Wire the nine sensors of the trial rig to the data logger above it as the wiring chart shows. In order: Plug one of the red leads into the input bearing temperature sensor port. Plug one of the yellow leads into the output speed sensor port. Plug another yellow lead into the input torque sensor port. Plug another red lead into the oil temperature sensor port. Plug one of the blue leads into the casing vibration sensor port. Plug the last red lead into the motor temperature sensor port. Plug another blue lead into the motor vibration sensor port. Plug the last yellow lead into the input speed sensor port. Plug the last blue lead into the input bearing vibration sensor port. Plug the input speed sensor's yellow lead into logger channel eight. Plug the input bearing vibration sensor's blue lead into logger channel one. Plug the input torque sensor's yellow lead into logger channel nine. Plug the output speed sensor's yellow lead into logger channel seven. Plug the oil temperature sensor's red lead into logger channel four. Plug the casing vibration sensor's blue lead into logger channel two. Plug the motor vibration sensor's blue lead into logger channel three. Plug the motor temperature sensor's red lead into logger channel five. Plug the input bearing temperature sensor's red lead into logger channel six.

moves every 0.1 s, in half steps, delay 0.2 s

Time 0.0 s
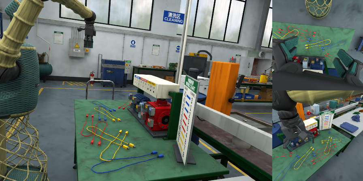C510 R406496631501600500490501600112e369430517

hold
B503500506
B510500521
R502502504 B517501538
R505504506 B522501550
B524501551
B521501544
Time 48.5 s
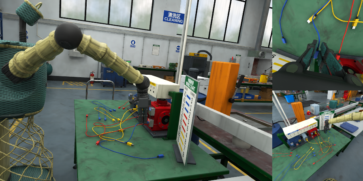C510 R513593540511599502480500598013e422485471

R497478584501484502500e524490544
R515496553501492502500
R522504523
R514506506
hold
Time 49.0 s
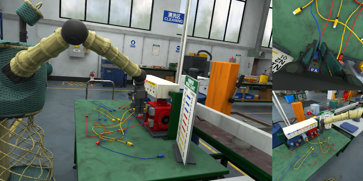C510 R513590555509600503471500596013e426482481

hold
R499498503
hold
R504498503
R505498506
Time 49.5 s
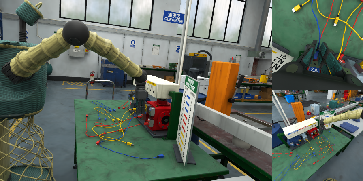C510 R514590555510599503471500596013e426483481

R507498510500498500500
R507500510
R508500507
R508498507
R507498510
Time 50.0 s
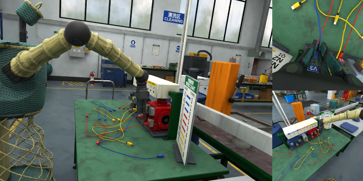C510 R516590557510599503470500595013e428483484

R507498510
R507498510
R508498507
R511498504
R511498504
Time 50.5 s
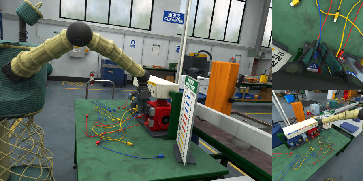C510 R518589559510599503470500595013e429483486

R509500505
R512498505
R513498505
R515498508e506508504
hold
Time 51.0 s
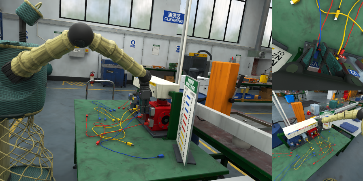C510 R520590560508600503470500595013e431484488

R510498506
hold
hold
R502498504
R497498504500500500500
R496498502
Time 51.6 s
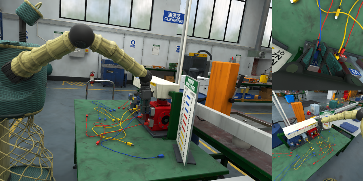C510 R521590560509600503470500595013e431485488

R496498502
hold
hold
R496498502500500500523
hold
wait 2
